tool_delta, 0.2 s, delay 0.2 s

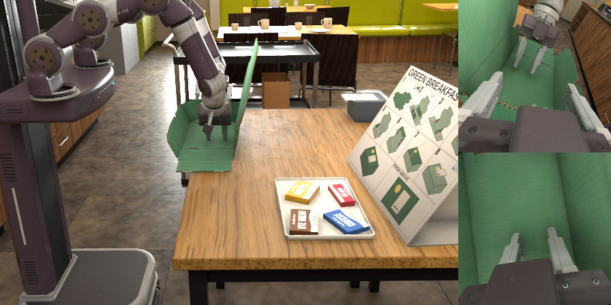R -48 500 1365, 2 86 51, 100 -1 -2, 40. L -61 419 1505, -1 29 -96, -98 -20 -5, 94. Base. Camera 520, -1 38 93, 100 2 0

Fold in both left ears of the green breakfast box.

R495499510499499499501 L484506505498500518492 B500500500
